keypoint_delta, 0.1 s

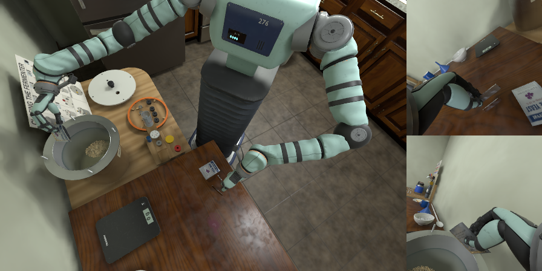R -443 565 285, 31 76 -57, -33 -48 -81, 4, tips 13 28 104, 17 45 105, 4 45 105. L 144 769 156, -12 99 5, 63 4 77, 0, tips 12 -33 105, 19 -44 106, 4 -46 105. Base. Camera 868, 7 90 44, 100 -7 0

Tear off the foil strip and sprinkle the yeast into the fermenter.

R500500500497499496500503504t500513496i500491496m500494497 L519531501521501492520502493t504483494i498512495m500505497 B500500500
